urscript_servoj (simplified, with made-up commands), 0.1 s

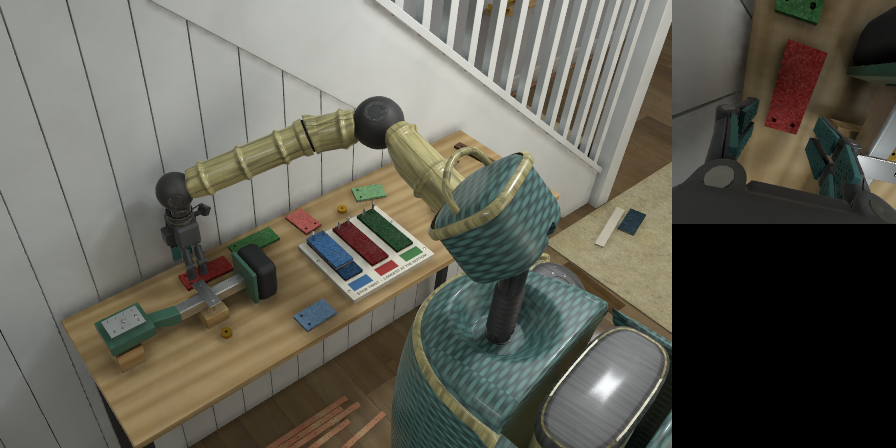R joints 108 12 62 77 -66 -72 -22, 844 71 64, 0 0 -100, -98 20 0, 72. Torso joints 580. Camera -238 686 1289, 51 -53 -68, -72 -69 1
servoj([1.8879, 0.2049, 1.0790, 1.3432, -1.1499, -1.2558, -0.3810])
rq_move(90)
set_torso([0.580])

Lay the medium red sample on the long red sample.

servoj([1.8869, 0.2075, 1.0759, 1.3499, -1.1519, -1.2501, -0.3769])
